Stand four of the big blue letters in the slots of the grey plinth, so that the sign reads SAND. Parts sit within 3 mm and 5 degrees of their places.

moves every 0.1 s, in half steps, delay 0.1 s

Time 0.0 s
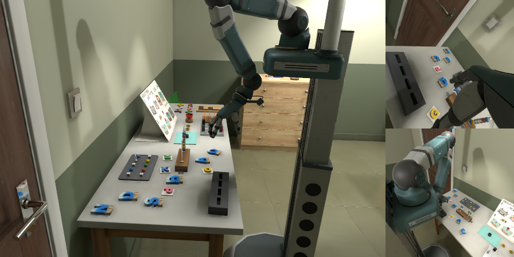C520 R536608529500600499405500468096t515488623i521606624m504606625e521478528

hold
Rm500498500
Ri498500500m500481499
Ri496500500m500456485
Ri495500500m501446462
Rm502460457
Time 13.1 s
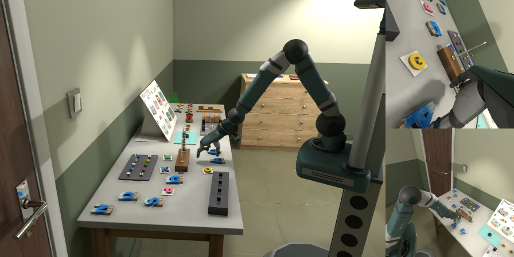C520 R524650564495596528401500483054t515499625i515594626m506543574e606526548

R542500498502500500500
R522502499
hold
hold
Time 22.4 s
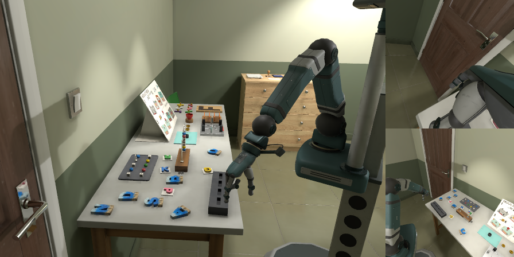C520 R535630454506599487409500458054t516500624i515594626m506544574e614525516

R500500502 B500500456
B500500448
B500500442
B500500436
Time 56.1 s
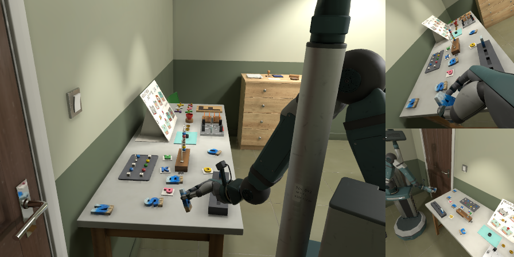C520 R502625446408538509522530593014t515527624i515567625m506544563e575523382

R500500498 B500500474
B502500490
R498500498 B511500498
B524500499
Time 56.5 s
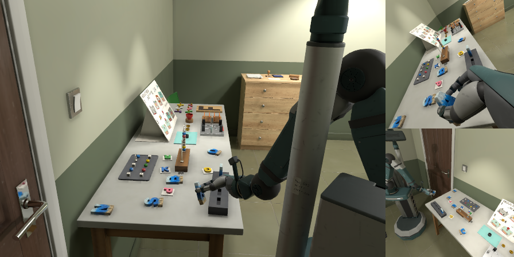C520 R509625451409538515528530591014t515527624i515567625m506544563e578523384

B538500496
B550500494
B558500492
B561499491
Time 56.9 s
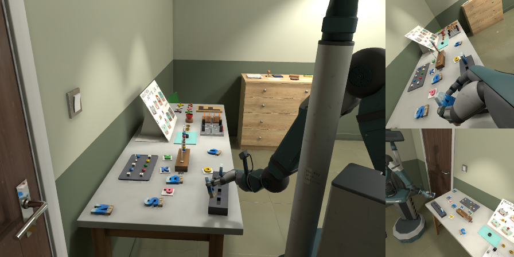C520 R525625468409538517529530591014t515527624i515567625m506544563e592523398

B561499490
B557500492
B549500494
B538500494
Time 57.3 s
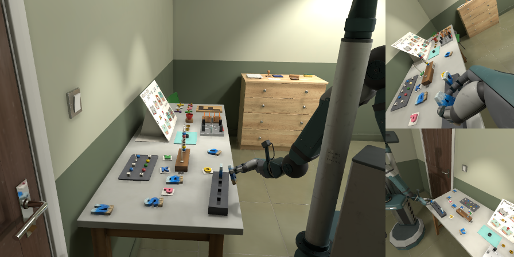C520 R543625485409538518531530590014t515527624i515567625m506544563e610523416

B524500495
B510500498
hold
hold
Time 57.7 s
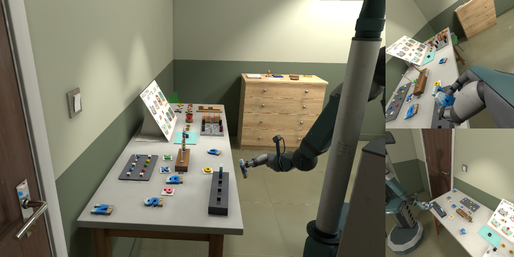C520 R550625492410538519532530590014t515527624i515567625m506544563e615523420

R485504495505496505500 B501500500
R465508491512492510500
R448512486522490516500
R439514480527488523500
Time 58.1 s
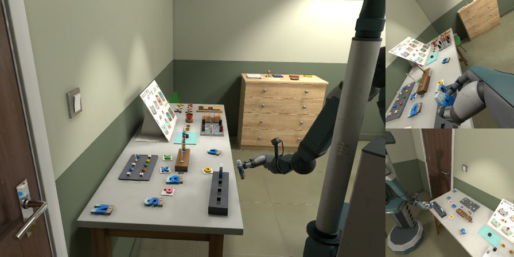C520 R544626491407531518526524594014t515527624i515567625m506544563e609527425

R436518477532486528500i501491498m500501500
R438524476533488530500t500510498i501489497
R453536481528490527500t501512497i502487496
R470544486521494524500t501514496i502486496
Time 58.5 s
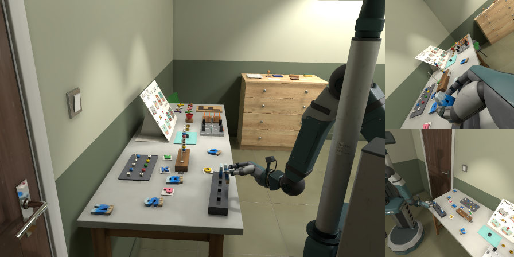C520 R532630487402510514515508599014t515527624i515567625m506545563e593542436

R486544493516498517500t501516496i502485496
R495536497510498510500t501514496i502487496
R500518498505500505500t500508498i501492498m500500499
R502504498i501493499
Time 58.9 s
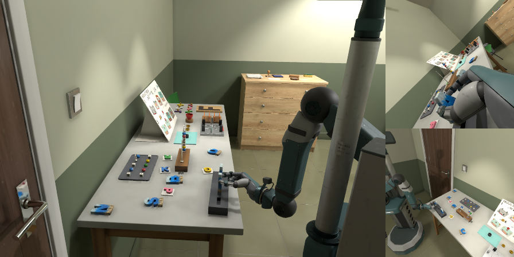C520 R529638485401499513513499599014t515527624i515567625m506545563e586554442

Rt501508499
R500500500i501492498
hold
R500502502496500501500
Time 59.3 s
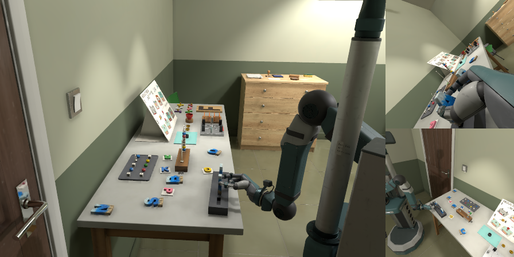C520 R529638485401498513513499599014t515527624i515567625m506545562e586555442

R501504504494500501500
R499506504496500499500
R499508504498500498500
R500508502
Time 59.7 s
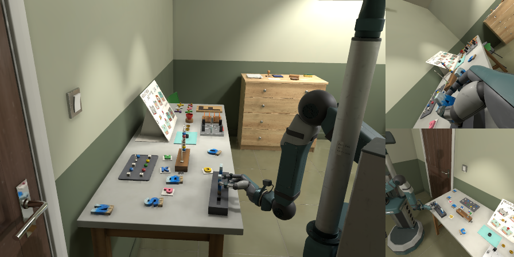C520 R529639486401499513513502599015t515526625i515567625m506545562e586555442

R502512500
R502516500
R500516500
R500510500
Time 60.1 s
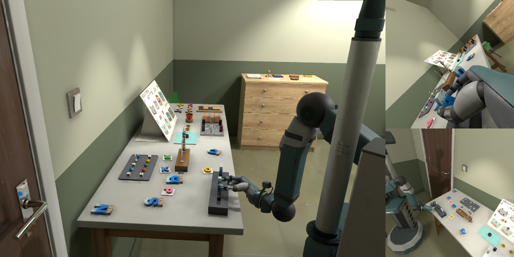C520 R529642486401499513513502599015t515526625i515567625m506545562e585558443

hold
hold
R500502500t501504499i501496499
Rt500501500i499500500
Rt500498500i500502500
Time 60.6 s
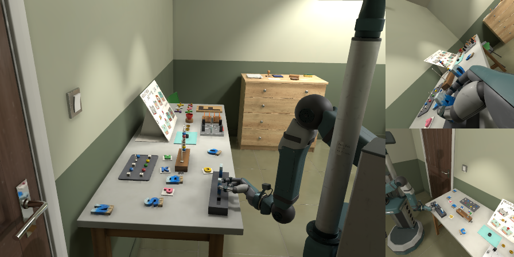C520 R529643486401499513513502599015t515526625i515567625m506545562e584558444

Rt500496500i500504500
Rt500493500i500506500m500499503
Rt500495500m500499506
Rt500498500i500502500
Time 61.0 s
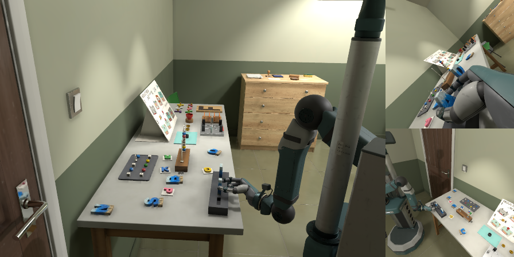C520 R529643486401499513513502599023t515521625i515573625m506544564e584558444

Rm500500506
R510498498500502500500m500500506
R528494496m500500505
R538482496501506496500m500500503
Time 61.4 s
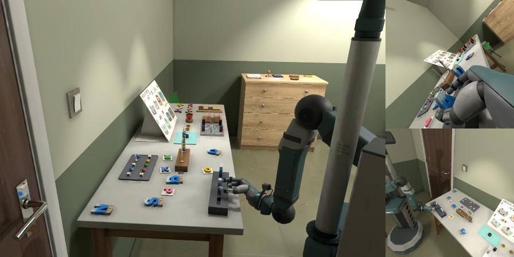C520 R531643486401499514514502599024t515520625i515574625m506544572e585558444

R539466502506506489500
R527454511513506475500
R505446523518502459500
R488446531522500450500
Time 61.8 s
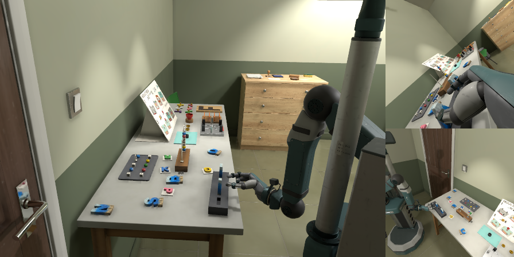C520 R537636487402511518517493598024t515520625i515574625m506544574e593545440

R480450531524496448500
R478454531524494446500
R477456529524492446500
R477460529524488446500
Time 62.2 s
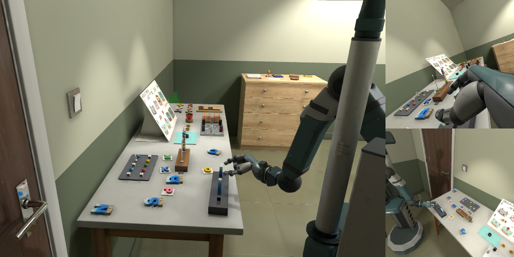C520 R533626494413544520507471595024t515520625i515574625m506544574e603532430

R477464529524486446500
R476470530522484448500
R476476532522482448500
R474482532522480448500
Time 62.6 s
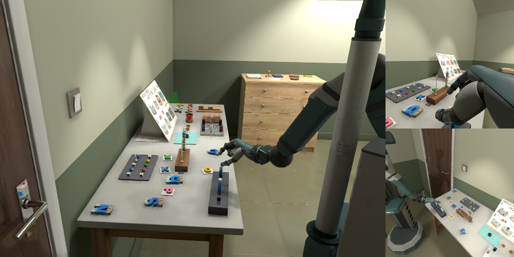C520 R529620501433571522483457589024t515520625i515574625m506544574e607527425

R472486534522478448500
R472492534520478451500
R472498534520476451500
R472504534520474451500
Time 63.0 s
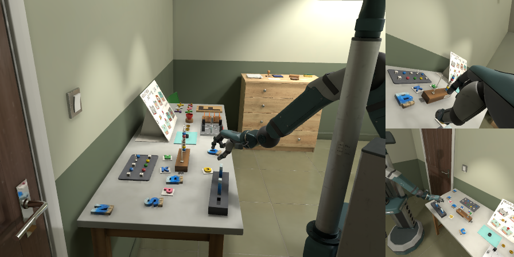C520 R524619508460588526453456576024t515520625i515574625m506544574e606529426

R473508536521472453500
R474514534519470453500
R474518534519468453500
R472522534517468456500
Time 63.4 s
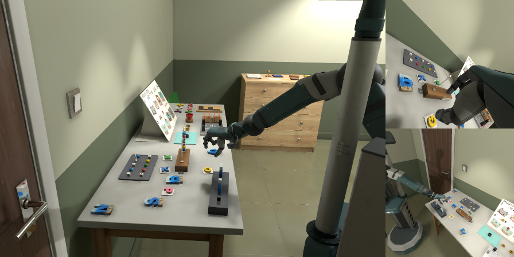C520 R519621516486593533424469557024t515520625i515574625m506544574e600534431

R473526536518466458500
R475528536516468460500
R478528533513470467500
R481524526511476473500
